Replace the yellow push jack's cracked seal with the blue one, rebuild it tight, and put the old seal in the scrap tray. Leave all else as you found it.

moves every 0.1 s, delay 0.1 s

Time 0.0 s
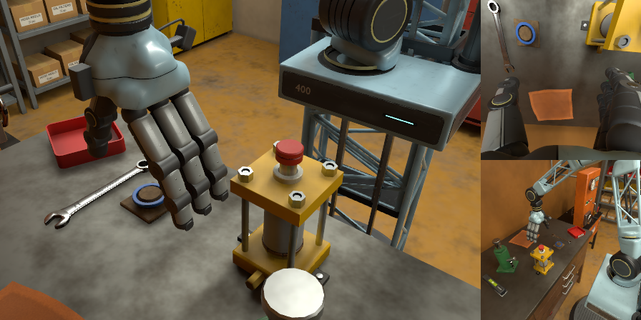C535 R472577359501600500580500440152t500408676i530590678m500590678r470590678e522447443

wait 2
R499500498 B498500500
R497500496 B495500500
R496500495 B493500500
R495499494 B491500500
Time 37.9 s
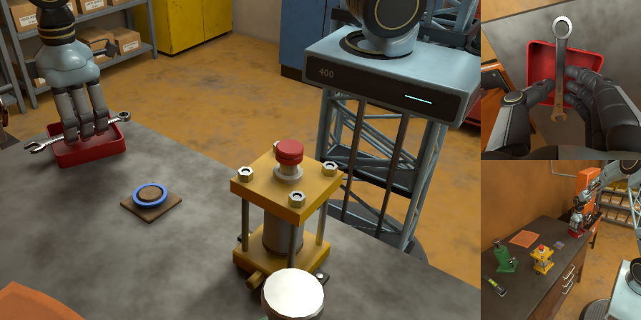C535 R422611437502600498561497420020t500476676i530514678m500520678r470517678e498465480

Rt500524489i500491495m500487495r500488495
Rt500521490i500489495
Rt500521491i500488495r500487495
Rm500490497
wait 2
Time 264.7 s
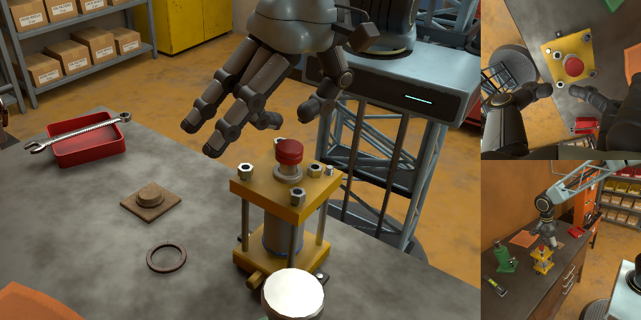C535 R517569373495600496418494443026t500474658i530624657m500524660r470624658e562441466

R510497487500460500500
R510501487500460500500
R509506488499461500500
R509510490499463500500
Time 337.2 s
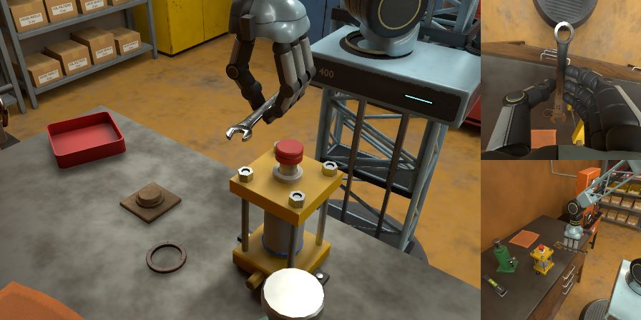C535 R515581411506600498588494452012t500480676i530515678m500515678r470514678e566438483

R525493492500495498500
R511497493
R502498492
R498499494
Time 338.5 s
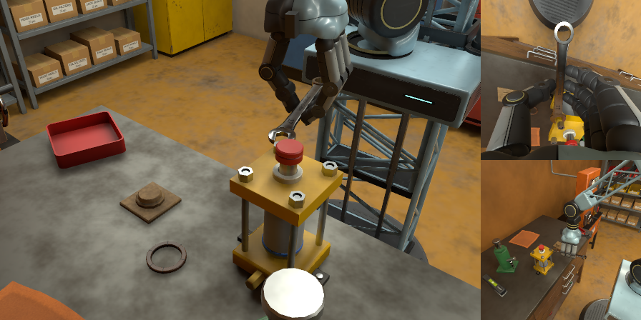C535 R526579405508600497591492458012t500480676i530515678m500514678r470514678e571438483

R497499493500498500500
R497499493
R498499495
R499499495
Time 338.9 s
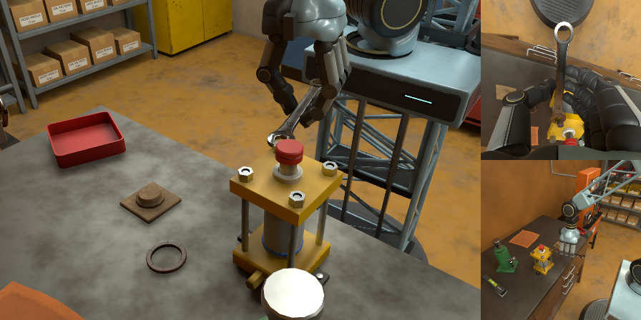C535 R525578403508600498591492460012t500480676i530515678m500514678r470514678e569438482

R498500495
R499500497
hold
R500499500
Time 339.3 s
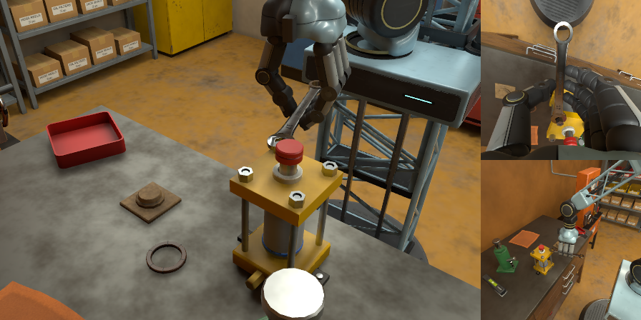C535 R525578402508600497591492460012t500480676i530515678m500515678r470515678e567438482

hold
R499500499
R499500495
R499500492
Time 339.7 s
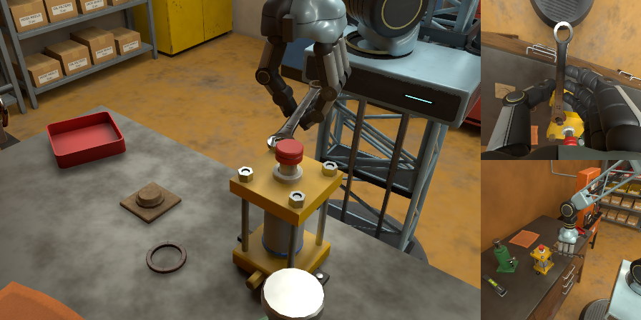C535 R524578401508600497591492460012t500480676i530515678m500515678r470515678e567438482

R499499491
R500499491500502500500
R506499491500510500500
R513500489500519500500
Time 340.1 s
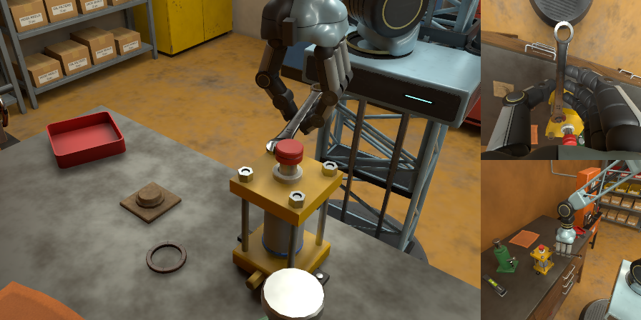C535 R525578398508600498590492458012t500480676i530515678m500514678r470514678e563439480

R517499486500523500500
R516499485499524500500
R513499485499524500500
R512499484500523500500i500488495m500484493
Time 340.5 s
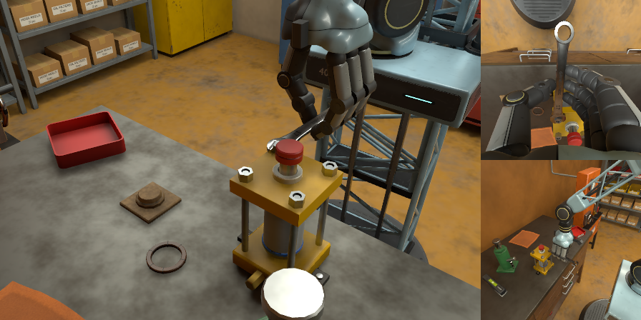C535 R531578394506600496573492432012t500480676i530515678m500514678r470514678e565439480

R510500483500521500500
R509499484499520500500
R507499484499518500500
R505499484499517500500
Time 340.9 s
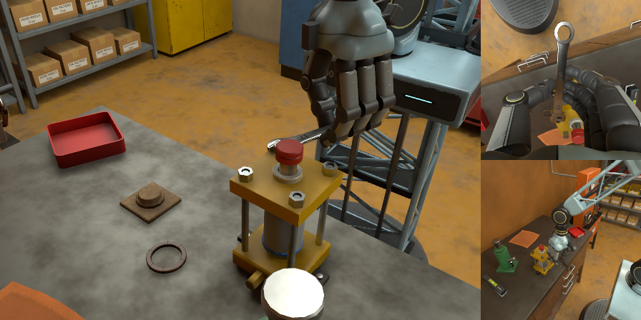C535 R536578388504600495550493414012t500480676i530515678m500514678r470514678e564439478

R504499485500515500500
R504499485499514500500e489502495
R503499485499514499500e488503495
R502499486499513499500e491502495
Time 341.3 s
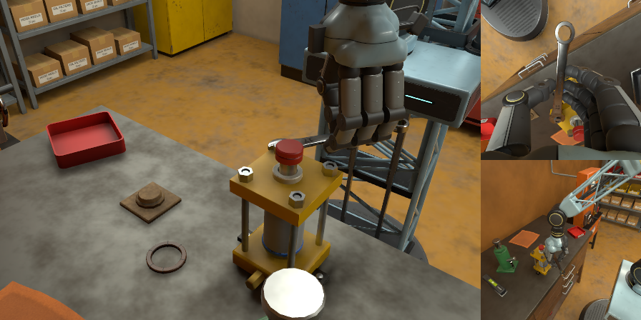C535 R538579383503600494531494405012t500479676i530515678m500514678r470513678e561440476

R500499490499508500500
hold
R499499498r500489495
hold
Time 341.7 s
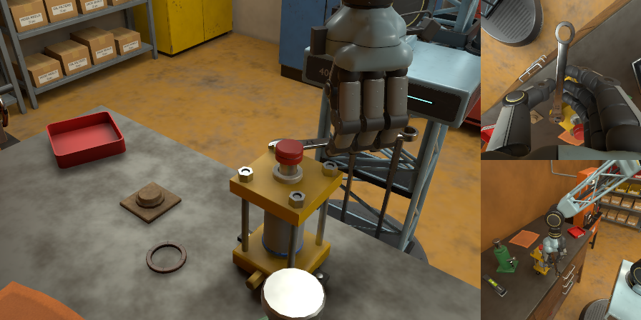C535 R539578381503600494521493402012t500479676i530515678m500514678r470513678e559440475

R499499497500501500500
R499499492500506500500
R500499486499511500500
R500499483499514500500
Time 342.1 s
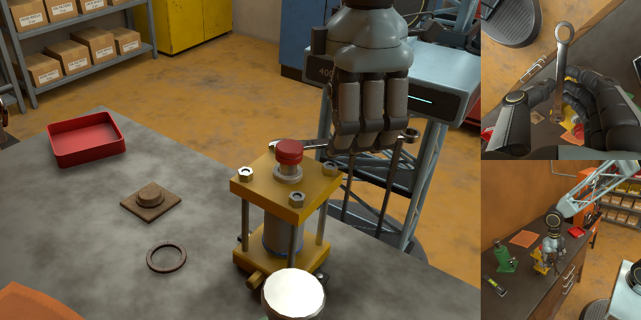C535 R539579379502600494516494401012t500479676i530515678m500514678r470513678e558440474

R499499484499514500500
R498499485499513500500
R498499487499511500500
R498499491499507500500
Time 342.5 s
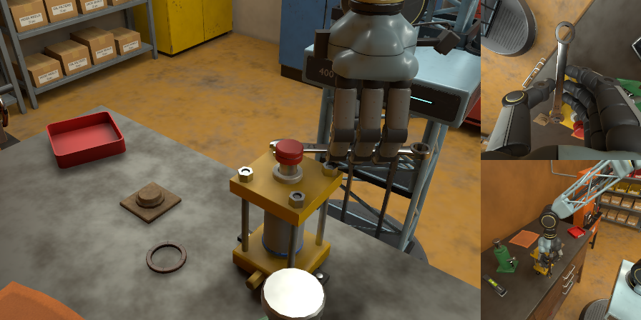C535 R539578374501600494496494400012t500479676i530515678m500514678r470513678e555441471

Rr500491497
hold
hold
R499500501500497500500
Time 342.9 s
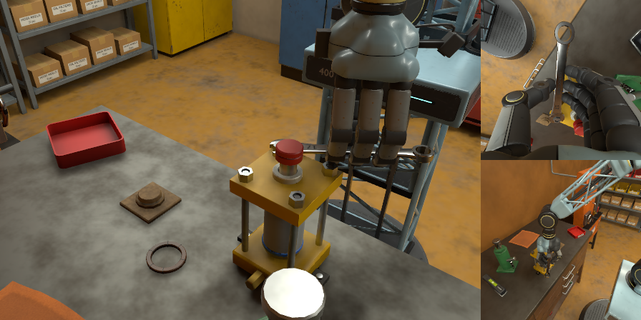C535 R539578373501600493492493401012t500479676i530515677m500513678r470512678e555441470

R499501505500495500500
R499501506500496500500
hold
R499499501500499500500
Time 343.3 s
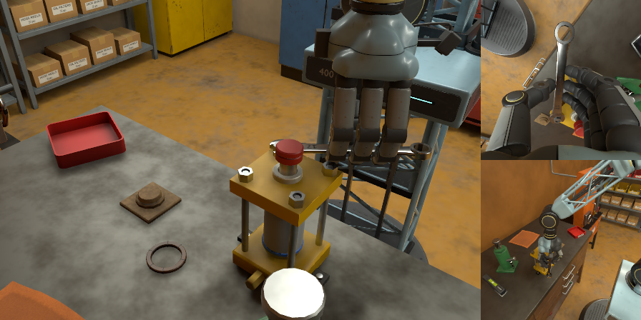C535 R539578375501600493497493400012t500479676i530515677m500514678r470513678e556441471

hold
hold
R499500501
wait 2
R499499499500502500500
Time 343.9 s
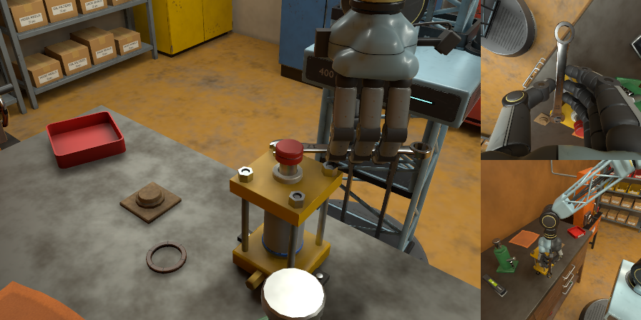C535 R539578375501600493497493400012t500479676i530515677m500514678r470513678e556441471

R499499497500504500500
R499500498
hold
R501500501
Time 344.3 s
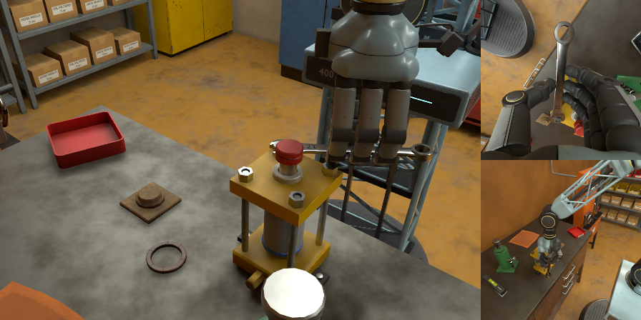C535 R539578374500600493494493400012t500479676i530515677m500514678r470513679e556441471

R502500501i500490496r500489495
R507500501
R512499502
R517498503
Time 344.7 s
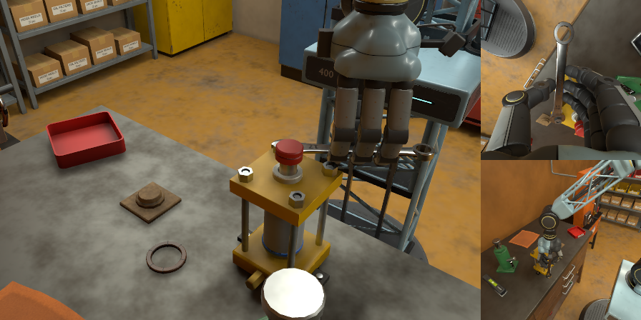C535 R540579374500600493494493400012t500479676i530515677m500514678r470513678e557441471

R518497504500499500500
R515497504500495500500
R511497504500489499500
R514495506500483499500
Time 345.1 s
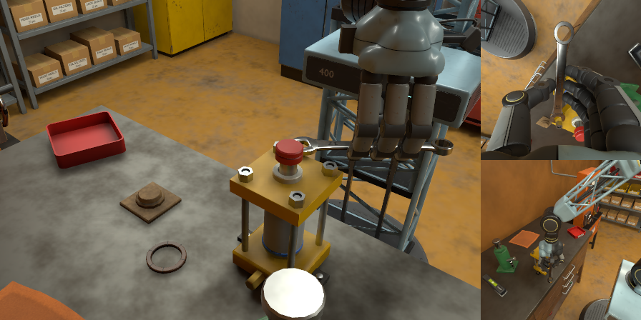C535 R547578376501600493498493400012t500479676i530515677m500514678r470513678e560440473

R520494509500478500500
R524496511500475500500
R522500511500475500500
R516505508500480500500
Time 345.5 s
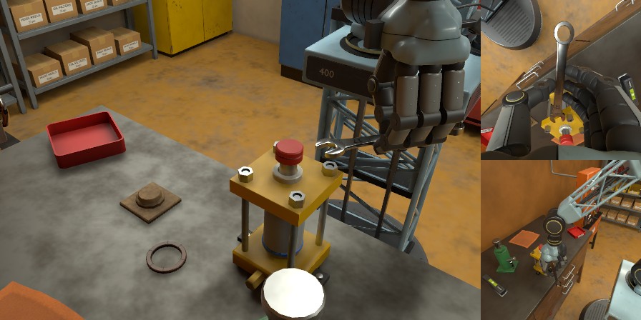C535 R555576379503600494529493405012t500479676i530515677m500514678r470513678e566439476

R509507504500486500500
R502506500500493499500
R496503498
R495500498
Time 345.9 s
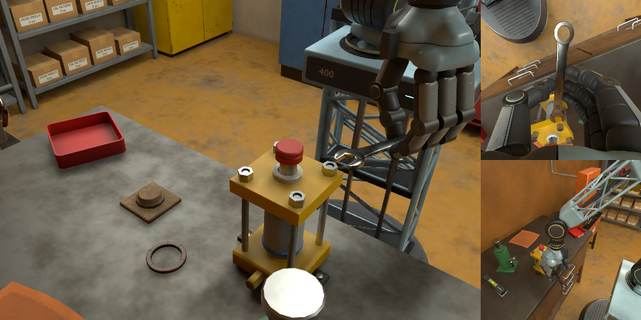C535 R558579381505600494546493411012t500479676i530515677m500514678r470513678e567439476

R496499498
R497499498
hold
hold
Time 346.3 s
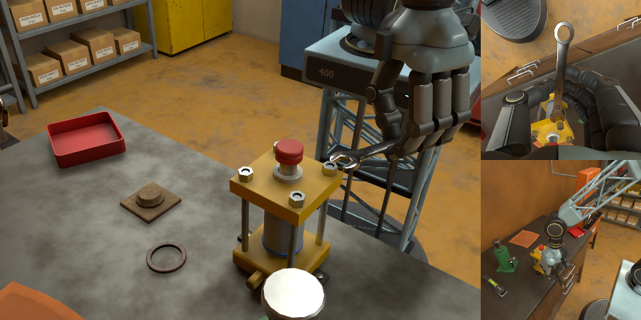C535 R556578380505600494545493411012t500479676i530515677m500514678r470513678e565439476

hold
hold
R499500500
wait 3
R496498498500498501500
R493498497500497501500
R492498495
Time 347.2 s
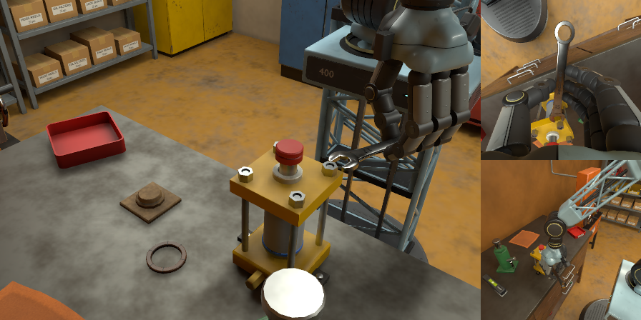C535 R556578380504600495547493412012t500479676i530515677m500514678r470513678e564439475

R491499494
R491499494
R491499494
Rt500525489i500488496m500487495r500488495
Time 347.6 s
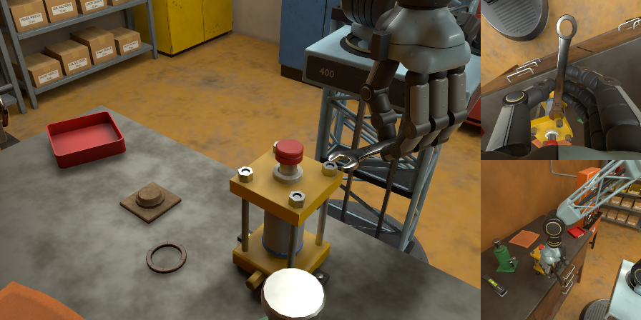C535 R555578379505600495547493412012t500479676i530515677m500514678r470513678e563440475

hold
hold
R498500499
R502500501
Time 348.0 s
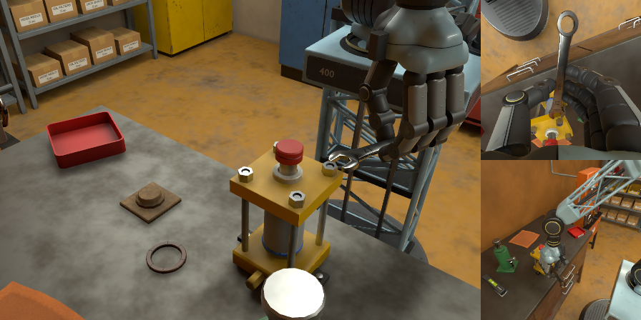C535 R554578379505600495547493412012t500479676i530516678m500514678r470513678e562440474

R506500504
R508500505
R507500505
hold
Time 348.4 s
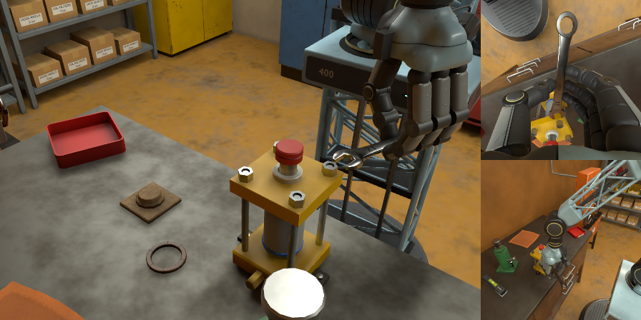C535 R556578380504600494547493412012t500479676i530516678m500514678r470513678e565439476

R499499500
R497499498
hold
R498500499
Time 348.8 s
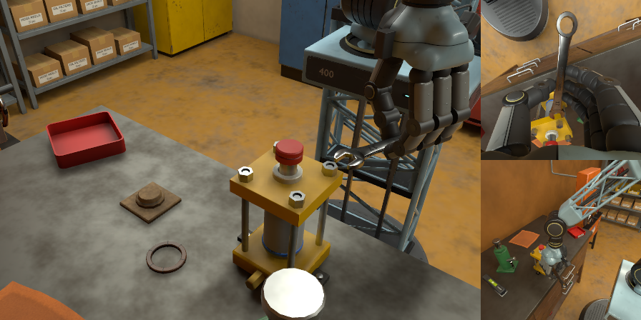C535 R556578380504600494548493412012t500479676i530516678m500514678r470513678e565439476

hold
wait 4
R500491500
R498482501
R487474506
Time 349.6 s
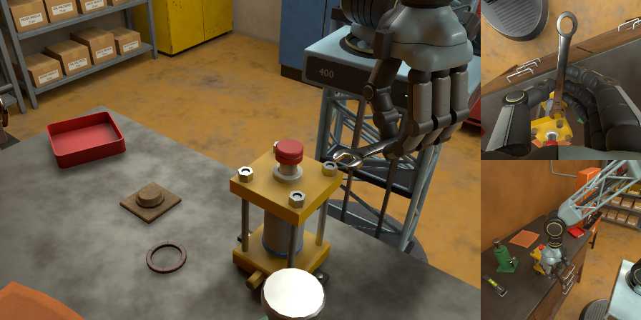C535 R556577380504600494548493412012t500479676i530516678m500514678r470513678e566439476

R474474512
R460482517
R452493521
R447502522
